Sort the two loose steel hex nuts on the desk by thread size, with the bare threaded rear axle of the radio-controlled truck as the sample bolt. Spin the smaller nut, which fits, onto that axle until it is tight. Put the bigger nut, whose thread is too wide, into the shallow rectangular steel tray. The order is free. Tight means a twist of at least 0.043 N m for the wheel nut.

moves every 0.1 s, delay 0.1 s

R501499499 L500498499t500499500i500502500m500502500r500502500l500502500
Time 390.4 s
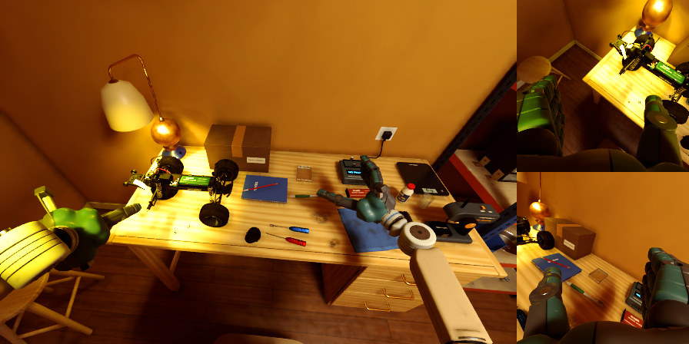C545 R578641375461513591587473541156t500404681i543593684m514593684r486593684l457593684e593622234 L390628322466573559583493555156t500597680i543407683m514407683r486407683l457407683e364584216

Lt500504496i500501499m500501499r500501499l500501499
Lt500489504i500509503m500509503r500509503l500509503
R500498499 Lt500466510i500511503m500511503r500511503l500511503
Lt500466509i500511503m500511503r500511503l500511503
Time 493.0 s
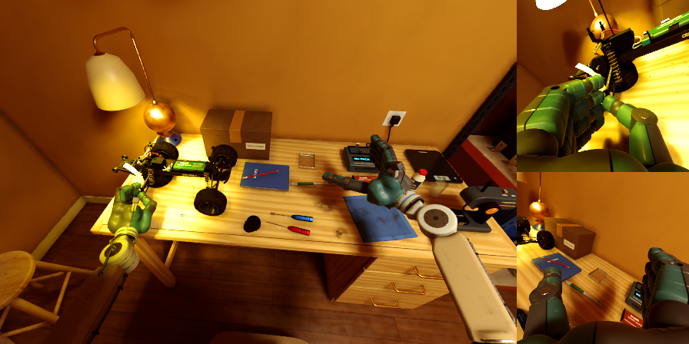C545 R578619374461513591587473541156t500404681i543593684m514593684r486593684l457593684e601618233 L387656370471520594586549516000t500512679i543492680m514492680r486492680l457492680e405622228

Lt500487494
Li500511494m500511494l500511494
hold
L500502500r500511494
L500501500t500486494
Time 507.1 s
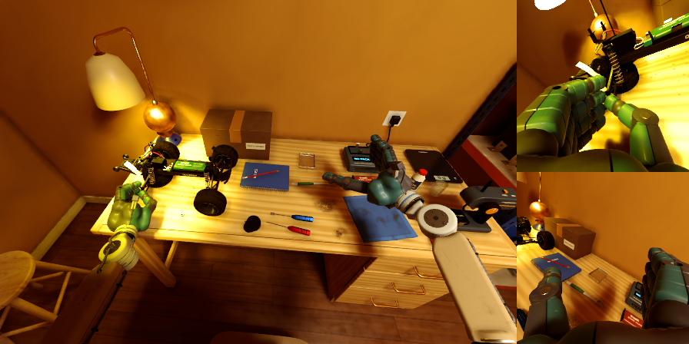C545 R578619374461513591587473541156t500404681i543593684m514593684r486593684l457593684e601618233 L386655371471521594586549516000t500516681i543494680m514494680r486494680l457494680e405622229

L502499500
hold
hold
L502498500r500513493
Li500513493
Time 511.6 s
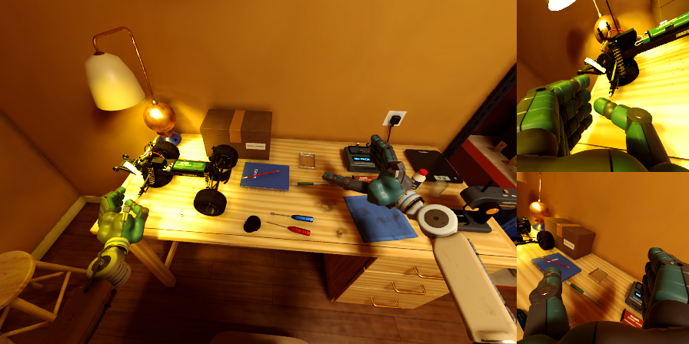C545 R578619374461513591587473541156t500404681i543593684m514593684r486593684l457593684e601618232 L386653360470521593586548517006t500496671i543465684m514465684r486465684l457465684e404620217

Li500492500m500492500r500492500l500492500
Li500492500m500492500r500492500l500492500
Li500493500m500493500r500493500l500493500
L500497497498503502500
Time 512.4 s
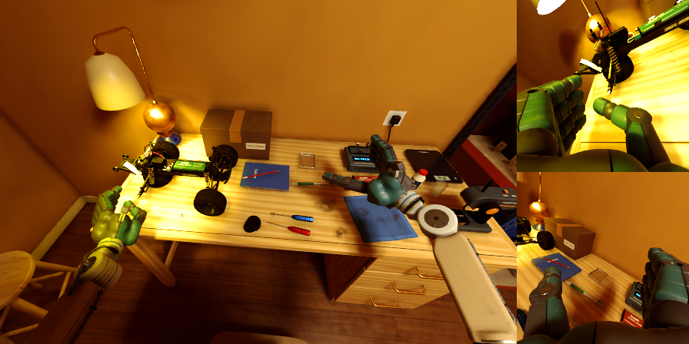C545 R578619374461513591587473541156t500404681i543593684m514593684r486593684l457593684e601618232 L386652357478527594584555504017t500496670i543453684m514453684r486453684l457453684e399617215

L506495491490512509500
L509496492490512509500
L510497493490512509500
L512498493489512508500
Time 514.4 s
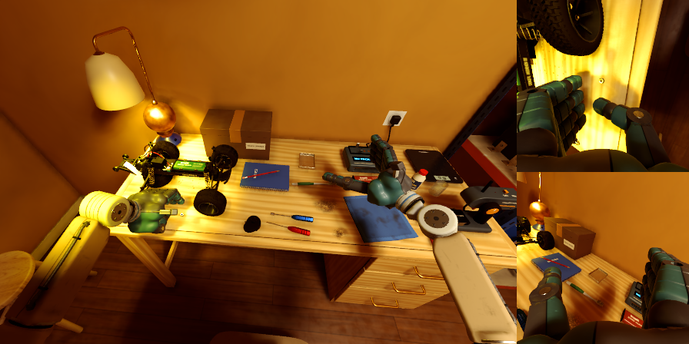C545 R578619374461513591587473541156t500404681i543593684m514593684r486593684l457593684e601618232 L418661353510587548497548412018t500496670i543452684m514452684r486452684l457452684e393616240

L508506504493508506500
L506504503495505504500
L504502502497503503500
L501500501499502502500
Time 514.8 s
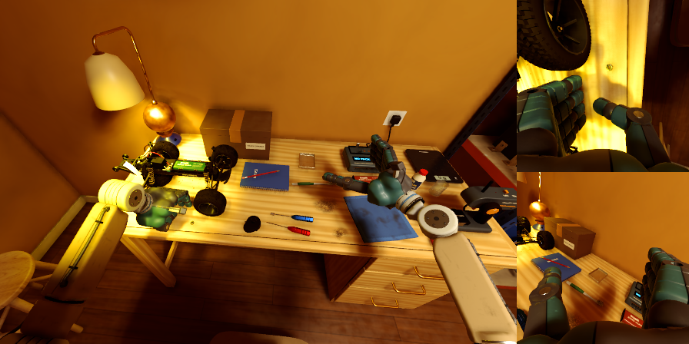C545 R578619374461513591587473541156t500404681i543593684m514593684r486593684l457593684e601618231 L421664354508592537484538409018t500496670i543452684m514452684r486452684l457452684e401619249

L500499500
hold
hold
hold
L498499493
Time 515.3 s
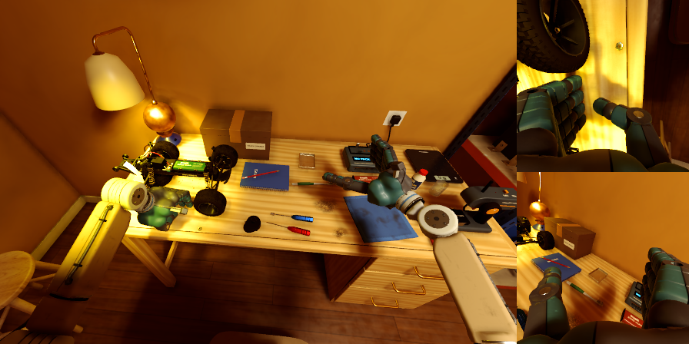C545 R578619374461513591587473541156t500404681i543593684m514593684r486593684l457593684e601618231 L421664355507593537482537409018t500496670i543452684m514452684r486452684l457452684e402619251

L496498487
L497498481
L500498478
L506499478
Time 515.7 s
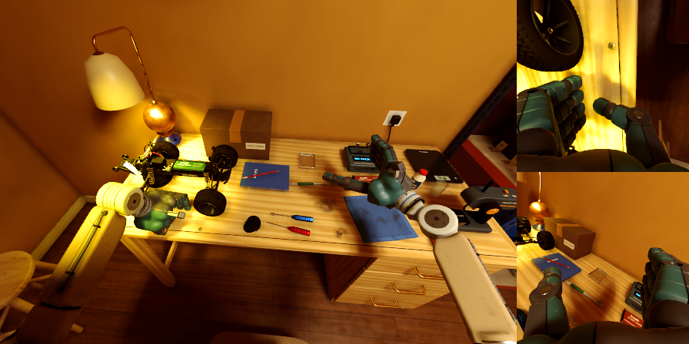C545 R578619374461513591587473542156t500404681i543593684m514593684r486593684l457593684e601618231 L421664350507593537482538409018t500496670i543452684m514452684r486452684l457452684e400619246

L513500480
L519502484
L522503489
L524504494
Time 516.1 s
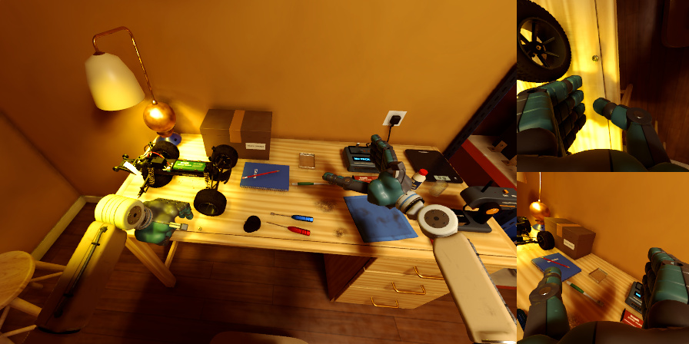C545 R578619374461513591587473541156t500404681i543593684m514593684r486593684l457593684e601618232 L426665342507593537482538409018t500496670i543452684m514452684r486452684l457452684e406622238

L525504498
L522505500
L517505500
L512503500
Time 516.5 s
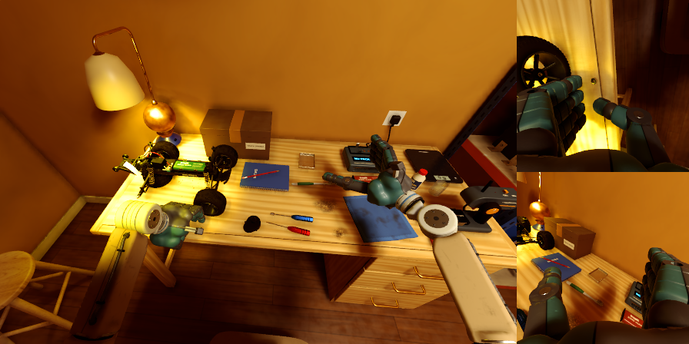C545 R578619374461513591587473541156t500404681i543593684m514593684r486593684l457593684e600618232 L436667340507593537482538409018t500496670i543452684m514452684r486452684l457452684e420627237

L508502500
L505501500
hold
hold
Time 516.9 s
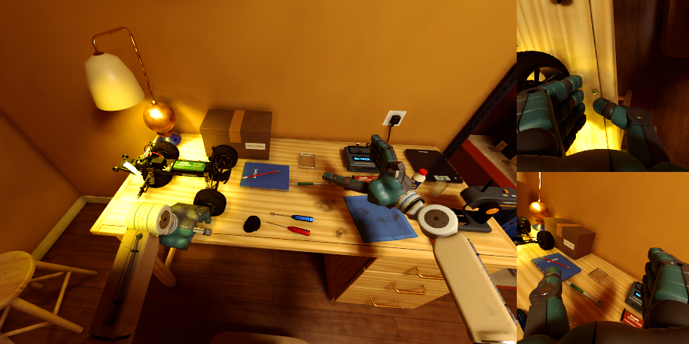C545 R578619374461513591587473541156t500404681i543593684m514593684r486593684l457593684e600618232 L440669341507593537482537409018t500496670i543452684m514452684r486452684l457452684e427628237

hold
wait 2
L498499499
hold
hold
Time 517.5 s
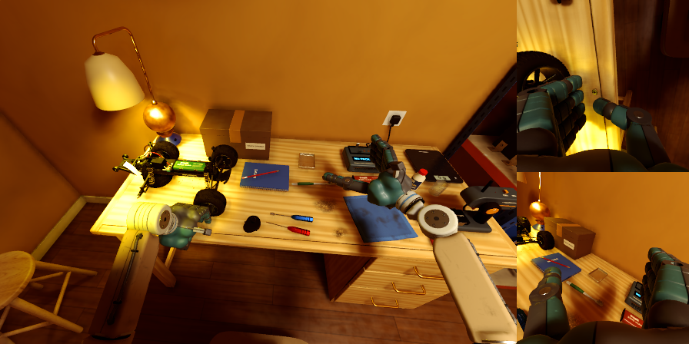C545 R578619374461513591587473541156t500404681i543593684m514593684r486593684l457593684e600618232 L440669341507593537482537409018t500496670i543452684m514452684r486452684l457452684e426628237

hold
L500500499
L501502499
L502503499
L502503499
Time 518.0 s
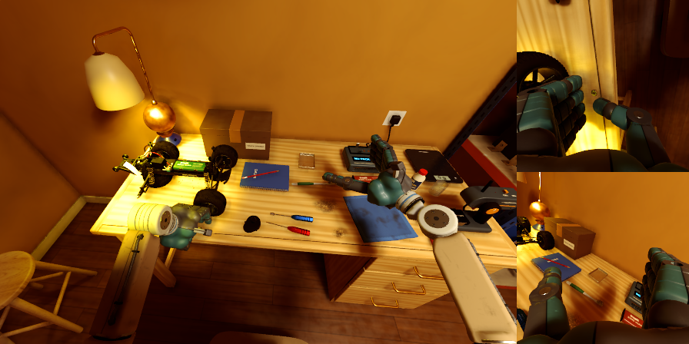C545 R578619374461513591587473541156t500404681i543593684m514593684r486593684l457593684e601618232 L440670341507593537482537409018t500496670i543452684m514452684r486452684l457452684e427628236

L501502499
L499501499
L499500499
L499501499
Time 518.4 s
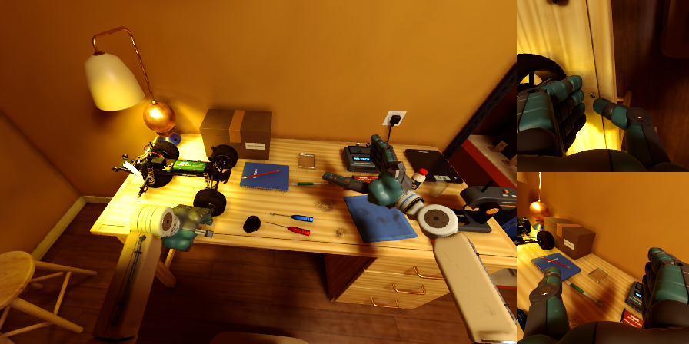C545 R578619374461513591587473541156t500404681i543593684m514593684r486593684l457593684e600618232 L441671341507593537482537409018t500496670i543452684m514452684r486452684l457452684e428628236

L499501499
L499498499
hold
hold
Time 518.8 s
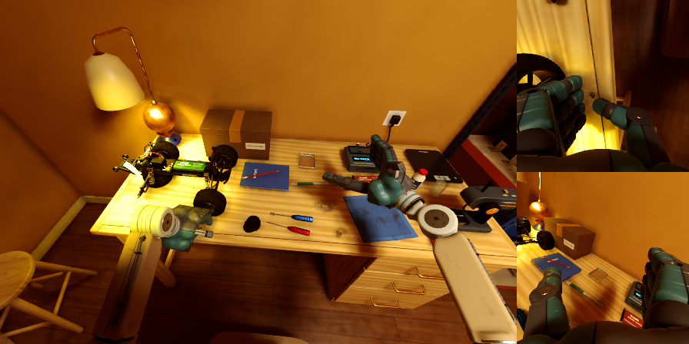C545 R578619374461513591587473541156t500404681i543593684m514593684r486593684l457593684e600618232 L441671340507593537482537409017t500495670i543452684m514452684r486452684l457452684e428628236

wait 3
L500499500
L501499501
L502499501
hold
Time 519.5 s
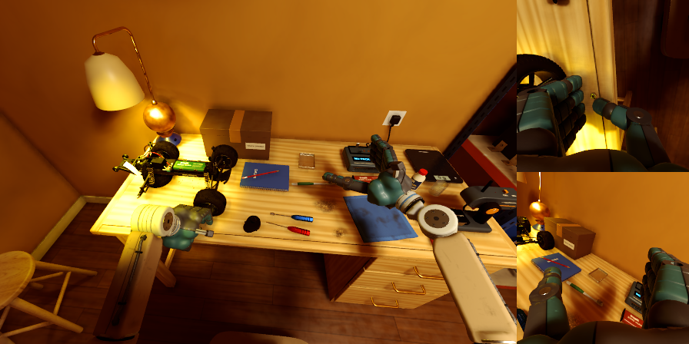C545 R578619374461513591587473541156t500404681i543593684m514593684r486593684l457593684e601618232 L441671341507593537482538409017t500495670i543452684m514452684r486452684l457452684e428628236

L500499500
hold
L500499499
hold
hold
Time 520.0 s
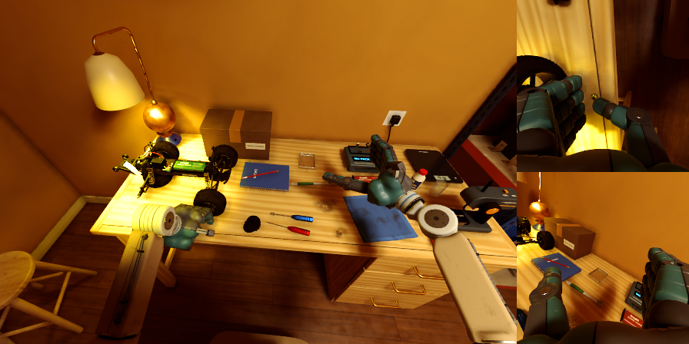C545 R578619374461513591587473541156t500404681i543593684m514593684r486593684l457593684e601618232 L442672341507593537482537409017t500495670i543452684m514452684r486452684l457452684e429628236

hold
Li500509500m500509500r500509500l500509500
hold
Li500509500m500509500r500509500l500509500
Li500506500m500506500r500506500l500506500
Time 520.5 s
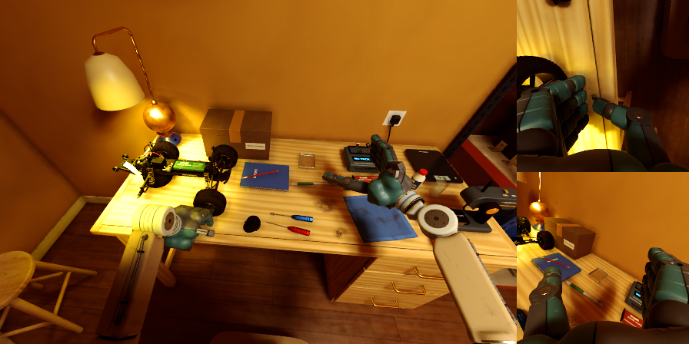C545 R578619374461513591587473541156t500404681i543593684m514593684r486593684l457593684e601618232 L442672341507593537482537409010t500495670i543460684m514460684r486460684l457460684e429628236

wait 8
Li500501500m500501500r500501500l500501500
hold
hold
Li500501500m500501500r500501500l500501500
hold
Li500501500m500501500r500501500l500501500
Li500501500m500501500r500501500l500501500
Li500501500m500501500r500501500l500501500
Li500501500m500501500r500501500l500501500
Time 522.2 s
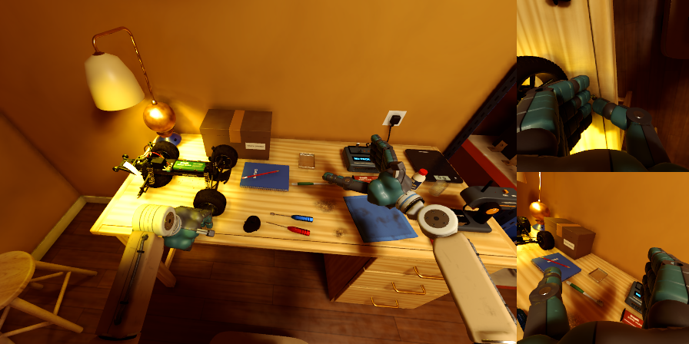C545 R578619374461513591587473541156t500404681i543593684m514593684r486593684l457593684e601618232 L442672341507593537482537409003t500495670i543466684m514466684r486466684l457466684e429628236

Li500501500m500501500r500501500l500501500
Li500501500m500501500r500501500l500501500
Li500501500m500501500r500501500l500501500
Li500501500m500501500r500501500l500501500
Li500501500m500501500r500501500l500501500
Li500501500m500501500r500501500l500501500
Li500501500m500501500r500501500l500501500
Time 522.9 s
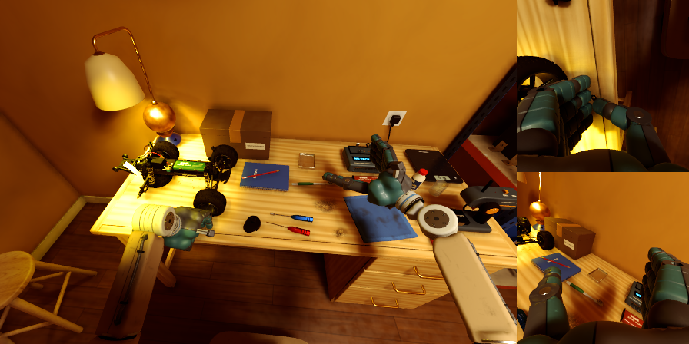C545 R578619374461513591587473541156t500404681i543593684m514593684r486593684l457593684e601618232 L442672341507593537482537409002t500495670i543467684m514467684r486467684l457467684e429628236

Li500501500m500501500r500501500l500501500
Li500501500m500501500r500501500l500501500
Li500501500m500501500r500501500l500501500
Li500501500m500501500r500501500l500501500
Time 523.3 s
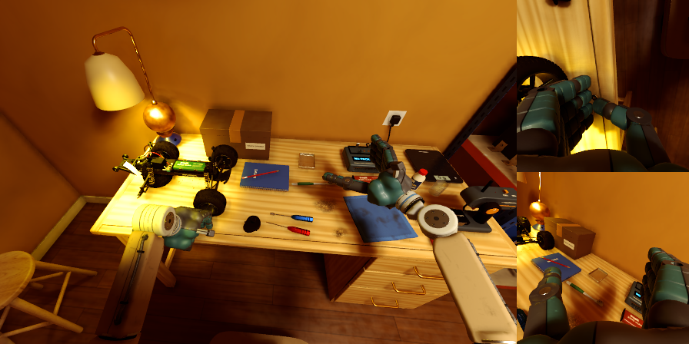C545 R578619374461513591587473541156t500404681i543593684m514593684r486593684l457593684e601618232 L442672341507593537482537409001t500495670i543468684m514468684r486468684l457468684e429628236

Li500501500m500501500r500501500l500501500
Li500501500m500501500r500501500l500501500
Li500501500m500501500r500501500l500501500
hold
Li500501500m500501500r500501500l500501500
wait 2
Lt500501501r500501501l500501501
L499498499i500501501m500501501
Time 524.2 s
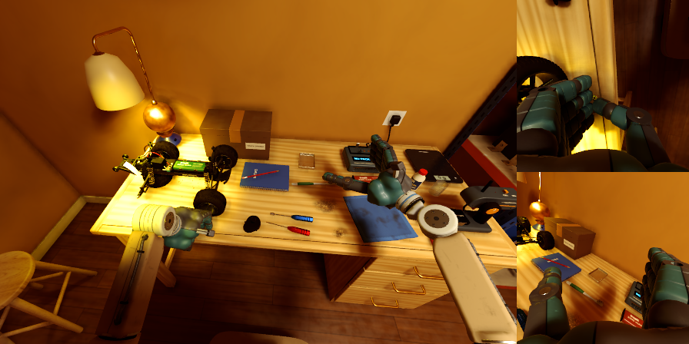C545 R578619374461513591587473541156t500404681i543593684m514593684r486593684l457593684e601618232 L442672341507593537482538409000t500495670i543470684m514470684r486470684l457470684e429628236

hold
L499498499i500502500m500502500r500502500l500502500
L499497499t500499499i500503499m500503499r500503499l500503499
Li500504499m500504499r500504499l500504499
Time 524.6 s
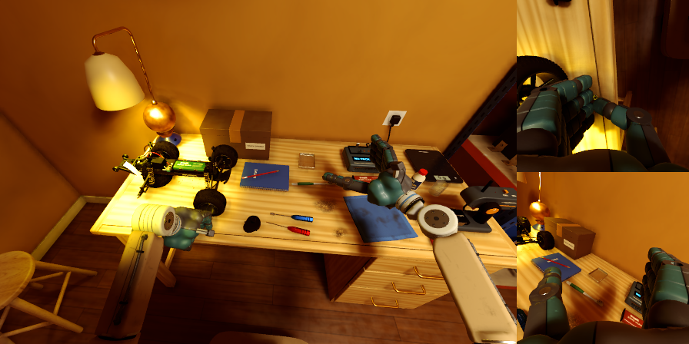C545 R578619374461513591587473541156t500404681i543593684m514593684r486593684l457593684e601618232 L442671341507593537482537409000t500496671i543471684m514471684r486471684l457471684e429628236

Lt500498498
L499498500i500503499m500503499r500503499l500503499
Li500503499m500503499r500503499l500503499
L500498499t500496498
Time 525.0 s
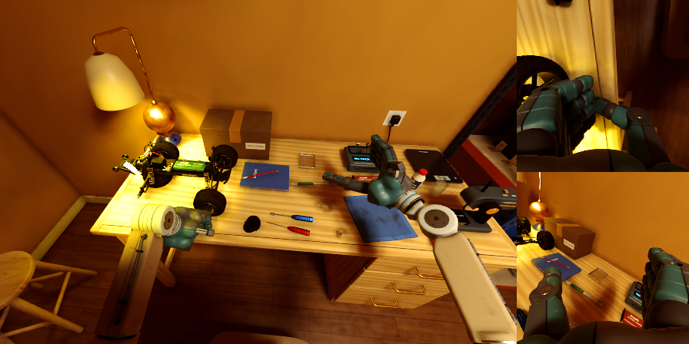C545 R578619374461513591587473541156t500404681i543593684m514593684r486593684l457593684e600618232 L442671341507593537482537409000t500496671i543473684m514473684r486473684l457473684e429628237

L500498499i500502500m500502500r500502500l500502500
L499498499
L499497499
hold
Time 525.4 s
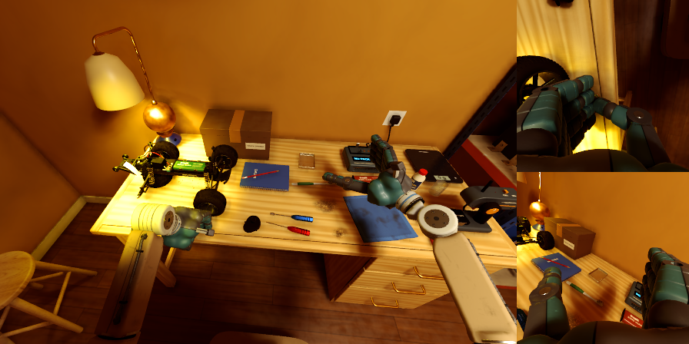C545 R578619374461513591587473541156t500404681i543593684m514593684r486593684l457593684e600618232 L442670341507593537482537409000t500496671i543473684m514473684r486473684l457473684e429628237

L499497499
L499497499i500502500m500502500r500502500l500502500
L500496500
hold
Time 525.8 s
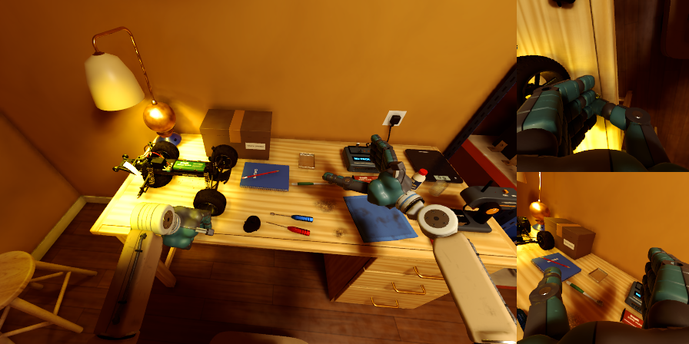C545 R578619374461513591587473541156t500404681i543593684m514593684r486593684l457593684e601618232 L442670341507593537482537409000t500493669i543476684m514476684r486476684l457476684e429628237

L499498499
hold
L499498499
hold
L499496499
